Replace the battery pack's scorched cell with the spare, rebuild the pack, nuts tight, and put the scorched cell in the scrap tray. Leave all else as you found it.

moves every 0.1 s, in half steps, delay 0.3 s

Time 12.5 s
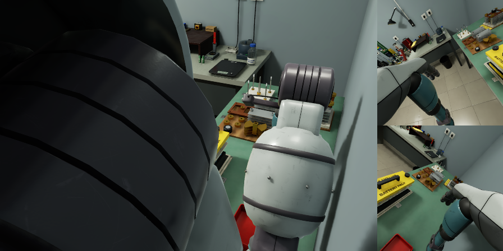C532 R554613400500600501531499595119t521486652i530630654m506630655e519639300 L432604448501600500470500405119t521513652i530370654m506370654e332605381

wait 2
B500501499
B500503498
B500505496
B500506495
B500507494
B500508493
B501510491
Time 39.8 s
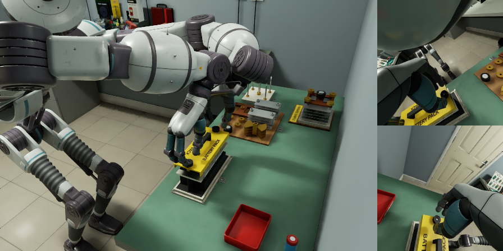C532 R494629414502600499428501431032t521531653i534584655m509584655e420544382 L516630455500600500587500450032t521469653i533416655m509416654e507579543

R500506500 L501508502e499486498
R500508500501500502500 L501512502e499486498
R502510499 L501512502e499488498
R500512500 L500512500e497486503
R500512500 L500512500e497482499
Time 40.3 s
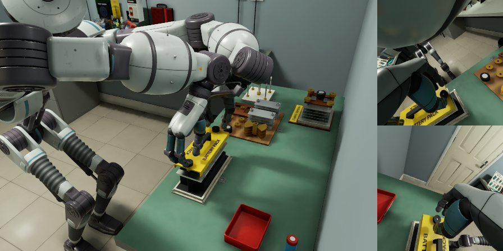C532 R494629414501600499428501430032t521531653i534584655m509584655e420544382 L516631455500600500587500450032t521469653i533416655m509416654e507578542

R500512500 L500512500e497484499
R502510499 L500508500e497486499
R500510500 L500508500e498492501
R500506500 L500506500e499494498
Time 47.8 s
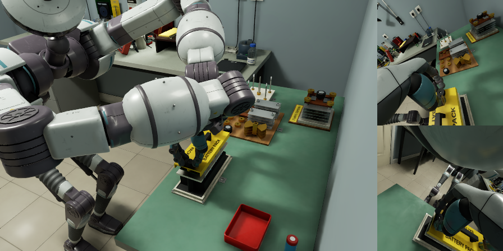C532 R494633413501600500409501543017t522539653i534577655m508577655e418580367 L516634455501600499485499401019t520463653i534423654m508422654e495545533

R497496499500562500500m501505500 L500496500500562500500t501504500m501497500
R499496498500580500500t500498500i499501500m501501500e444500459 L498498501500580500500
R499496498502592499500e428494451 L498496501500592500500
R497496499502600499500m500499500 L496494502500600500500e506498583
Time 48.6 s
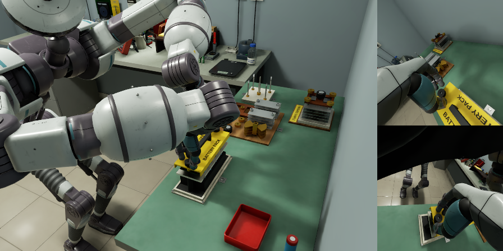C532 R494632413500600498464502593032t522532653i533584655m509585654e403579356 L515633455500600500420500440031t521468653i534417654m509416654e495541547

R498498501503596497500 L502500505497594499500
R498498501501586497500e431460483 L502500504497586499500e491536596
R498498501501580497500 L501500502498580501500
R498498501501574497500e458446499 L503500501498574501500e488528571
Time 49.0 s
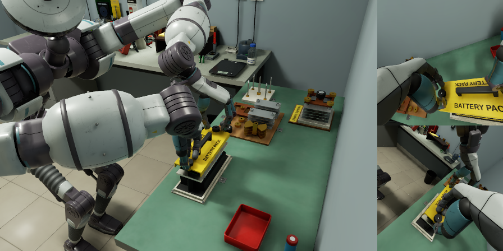C532 R494631413500600498536502593031t522532653i533584655m509583654e384575347 L515633455500600501400500509031t521468653i534417654m509416654e500555570

R498500501501568497500 L503500503497568503500
R498500501499566498500 L503502501497566503500e491522548
R499502503499566498500e495488502 L503502501499566503500
R501500502499568498500e506526495 L503502501498568501500
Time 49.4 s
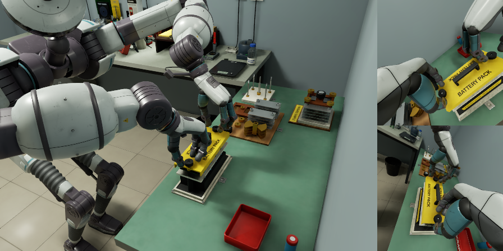C532 R493631413500600500581500559031t522532653i533584655m509584654e373566346 L515632456501600501421500561031t521468653i534417654m509416654e498561587

R502502499499568498500e518548492 L503502501499568503500
R502502499499568498500e531556495 L504502498499568503500
R501502502498568501500e543560498 L502502499499568503500
R500502500498570501500e554542509 L502502499499570503500
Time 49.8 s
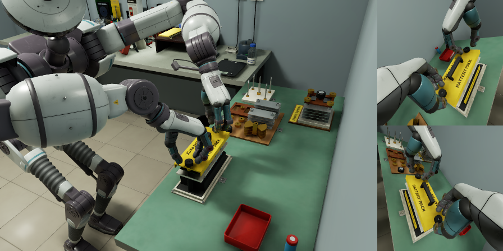C532 R493631414500600500599500516031t522532653i533584655m509584654e371563346 L515632456501600501457500590031t521468653i534417654m509416654e497565594

R502502499498576501500 L502504499499574503500
R501502502498580501500 L502502499502580504500
R502502504498588501500e588470544 L502502499502588504500e526544436
R501504502496596502500e596460553 L501504497502596504500
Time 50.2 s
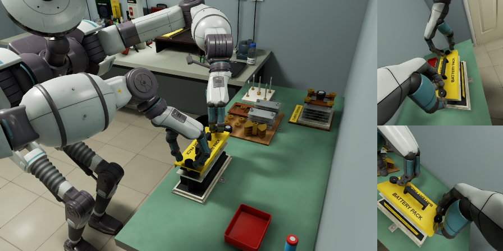C532 R493631414501600501595499469031t522532653i533584655m509584654e379574346 L516633456502600500504500600031t521468653i534417654m509416654e499573593

R503504501497602503500e604458565 L501504497501602502500
R502506504497602503500e595432576 L501506497503604501500
R501504502497604503500e585408587 L500506496503604501500
R500500500497604503500e576414586 L498504496503604501500e513494387
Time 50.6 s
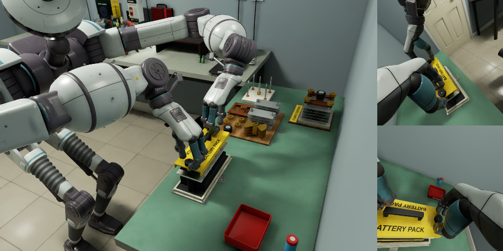C532 R494631414502600501560500420031t522532653i533584655m509584654e394569353 L516633456501600500560500580031t521468653i534417654m509416654e504582582

R500500500497602503500e566436580 L497502497504600500500e505484395
R500502500499594503500t500499500e556452571 L498502496504594500500
R500502500499580503500t500502500i500497500m500496500e541462558 L498502496504582500500t500497500i500504500m500503500e497478420
R500500500500564504500t500506500i500495500m500495500e530474542 L499502498504566500500t500493500i500505500m500506500e495456441
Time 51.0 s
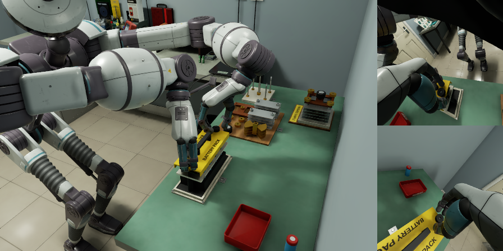C532 R494633414502600501491501400031t522532653i533584655m509584654e411555368 L516634456501600498598499520031t521468653i534417654m509416654e508584561

R501498502500546504500t500509500m500495500e519478533 L499498498504546498500i500505500m500504500e490450458
R499498503501528502500t500503500i500495500m500495500e511480524 L499498498504528498500t500496500i500505500m500504500e490460472
R499500503500514500500t500503500i500495500m500495500 L498500501502514499500t500497500i500505500m500504500
R500500500t500502499i500498499m500498499 Lt500497500i499500500
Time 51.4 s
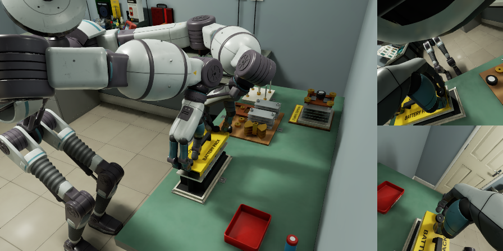C532 R494633413502600500438501421027t522534653i533581655m509581655e419547379 L516635456500600499593500463026t521466653i534420655m509419654e507579546

Rt501512497i499495498m500496498 Lt500498499i499502499m500500499
Rt502520494i499491497m499492496 L502500499t501490497i499505498m499503498
Rt502514496i499493498m499494497 Lt501485495i499509497m499506497
R500500500500496500500t501511497 L500500500500496500500t501488497i499507498m499505498
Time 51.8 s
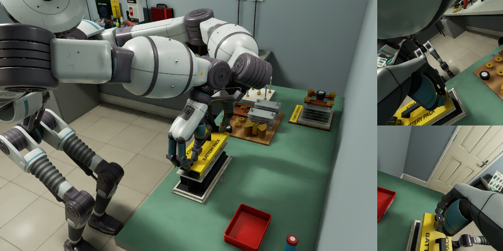C532 R494633414501600499428500431019t522538653i534577655m509577655e421545382 L516635456501600500587499451018t522462653i534423655m509424654e506575543

R500500500500490500500t501508498i499494499m500495499 L500498500500490500500t501491498i499506499m500504499
R500498500500478500500t501507498i499495499m500496499e493490499 L500498500500478500500t501493498i499505499m500503499
R500498500500464500500 L500498500500464500500e501498526
R500500500500446500500t500506499m500497499 L501500502500444500500t501494498i499504498m500503499
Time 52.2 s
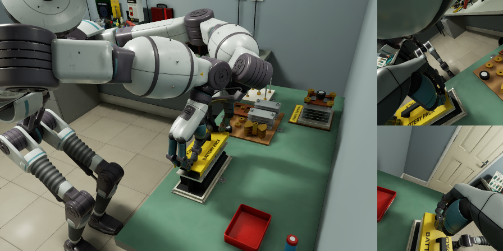C532 R494633414501600500429500430016t521541652i534577654m508577654e421545382 L516635456501600500587500451015t521460652i534424654m509424653e506575543

R497500499500426500500t500505499i499496499 L499500503500426500500t501494499i499504499e501498565
R497500499500412500500e452484467 L501500502498412501500t501493498
R498500501500402500500t500507498e438510440 L501498502497402499500t501492498i499505499
R500500500502398499500t499509498e431536424 L501500502497398499500e490492610
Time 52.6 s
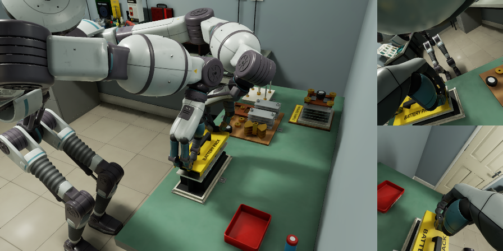C532 R494633414501600500448500415016t522540653i534577655m508576654e418543381 L516635456501600501597499474016t521460652i534424655m509424654e506575547

R499500498502396499500i499495498e418564405 L500500500498396501500
R499500498501398497500e414580405 L500498500496396502500
R498500496501398497500 L501500502496396500500
R500500496501404497500 L499498503496402500500e469456586
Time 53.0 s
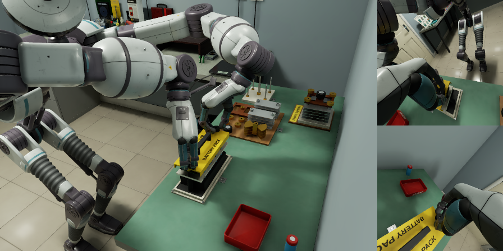C532 R494633414500600500512500401016t522540653i534577655m508576654e407545371 L516635456501600502592498539016t521460652i533424655m509423654e506573565

R500500496502412499500 L498500501496410500500
R500500496502420499500 L500500500497418499500e466430546
R500500496504430498500 L500500500497428499500
R501500497504438498500e447522475 L500498500497438499500
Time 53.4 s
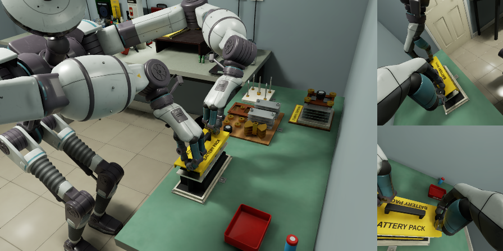C532 R493633414500600499574499433016t522540653i533576654m508576654e390557355 L516635456500600502544499590016t521460652i533424655m509424654e501567584

R503500497504444498500 L500500500499444498500
R503500497502444499500 L500500500499446498500e476438491
R503500497503446501500 L500500500499444498500e487468495
R503500497503446501500 L500500500499444498500e500500500
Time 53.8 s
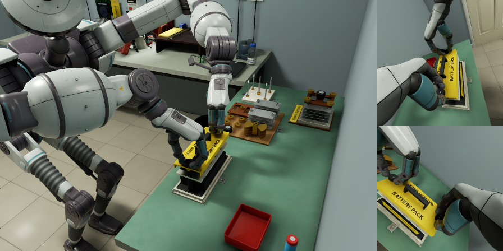C532 R493633414501600499597499478016t522540653i533576654m508576654e377563348 L516634456499600500494500600016t521460652i533424655m509424654e495553590

R504500498503446501500 L502500499500444500500e511524500
R503500497503442501500 L502500499500440500500e520542495
R503500497503436501500e507556490 L502500499500434500500e527554486
R504500498503432501500 L502498499499432498500e531560475
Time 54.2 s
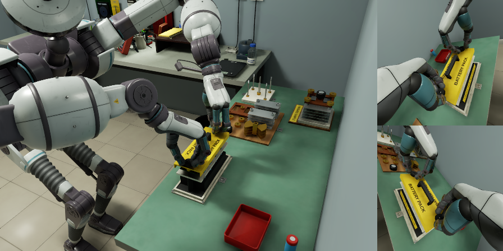C532 R493633413501600498599499517016t523540653i533576654m508576654e372566345 L515634456500600500457500590016t521460652i533424655m509424654e492546589

R504502498503428503500 L502500499500428500500e531554462
R504500498503424503500t498507497i499496499 L500500500500424500500
R502500499503420503500 L499500498502420499500
R502500499501412502500 L499500498502412499500
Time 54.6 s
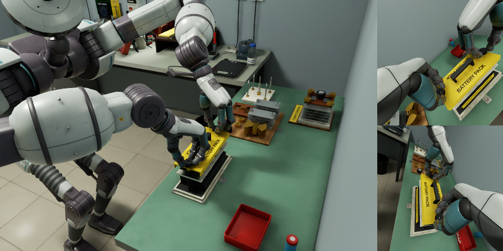C532 R493633413501600498582500557015t523541653i533577654m508576654e372575344 L515634456500600499423500563016t521460652i533424655m509424654e497556587

R504500500501404502500e588528531 L501500497502402499500e509474388
R505500502502398504500 L502500499502398499500e503470380
R503500501500396504500 L499500498503396501500e497468381
R503500503500396504500e604498556 L501500497503396501500
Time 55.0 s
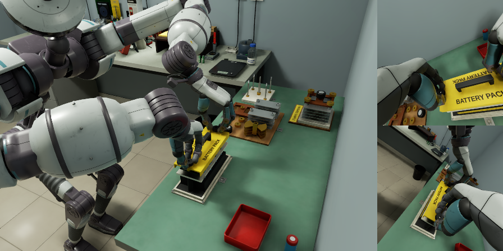C532 R493633413502600499539500592015t522541652i533577654m508577654e382583346 L515634456500600498401500512016t521460652i533424655m509424654e501558573

R502500504500396504500e599490559 L500500500503398501500e490480399
R502500504497402503500 L500500500503402501500e481466408
R502500504497410503500t499505499i500496499e575486554 L499500498503410501500t501494499i500503499e473454420
R502498504497426503500t500502500i500499500m500499500e557478545 L499498498503426501500t500498500i500501500m500501500e477464440
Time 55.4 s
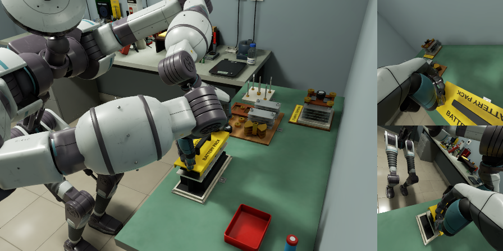C532 R494633413502600500468501595015t522541652i533577654m508577654e401585354 L515634455500600498418499443016t521460652i533424655m509424654e501553552

R502500504497442503500t501500500i500501500m500501500 L500500500501442502500t500501500i500499500m500499500e480470454
R501500502496462502500t500500499 L500500500501462502500
R498500501498478501500t500499500i500501500m500502500 L499498498500480500500t500501500m500499500
R498498501498496501500i500501500 L500498500500496500500t500501500i500499500m500499500
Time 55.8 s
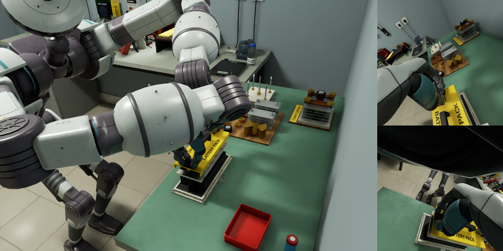C532 R494633413502600501419501558016t522540652i534577654m508576654e415583364 L516634455501600499467500406016t521461653i534424655m509424654e497546536

R498496501499510503500t499497500i500503500m500504500 L500496500500510500500t500503500i499497500m500497500
R500496500498528501500t499496500i500504500m500505500e487496490 L500496500500528500500t500505500i499493500m500494500e495486509
R500496500500544500500m500504500 L498496501500544500500
R497496499500564500500t500497500i500502500m500503500e460496470 L498496501500564500500i500496500
